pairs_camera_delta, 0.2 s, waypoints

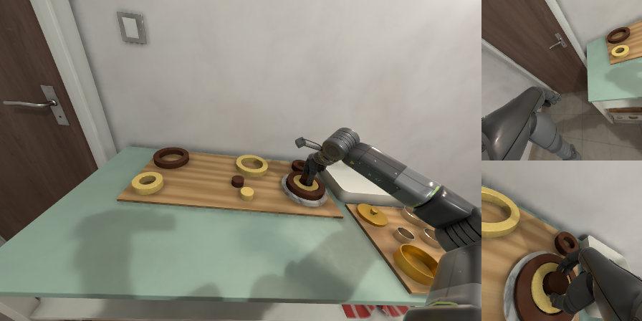R 265 65 650, -12 85 52, 24 -48 84, 38, tips 15 18 124, 24 72 125, 7 72 125, -10 42 57, -22 42 52. L -445 39 -33, -11 85 52, 52 50 -70, 96, tips 15 12 123, 21 -106 124, 4 -106 125, -13 -107 122, -28 -104 102. Base. Head -32 21. Camera 444, 12 -85 -52

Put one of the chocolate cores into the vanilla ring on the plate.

R: position x=-1 y=+8 z=+5 rotation rx=+0.1 ry=+0.0 rz=+0.0 grip=-15 thumb thumb_x=+1 thumb_y=+6 thumb_z=+0 index index_x=+0 index_y=-3 index_z=-1 middle middle_x=+0 middle_y=-3 middle_z=-1 ring ring_x=+0 ring_y=+1 ring_z=+0 little little_x=+0 little_y=+0 little_z=+0 | L: position x=+0 y=+0 z=+0 | base forward=+0 left=+0 turn_left=+0.0
